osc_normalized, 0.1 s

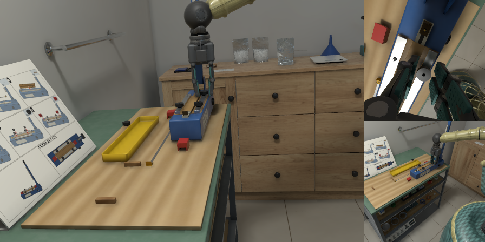R 787 -242 103, 0 0 -100, -92 -38 0, 31. Base. Camera 331 887 353, 42 -87 -28, -91 -41 -10

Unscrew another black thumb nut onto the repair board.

[0.001, -0.001, 0.003, -0.004, 0.004, -0.312, 0.44, 0.000, 0.000, 0.000]
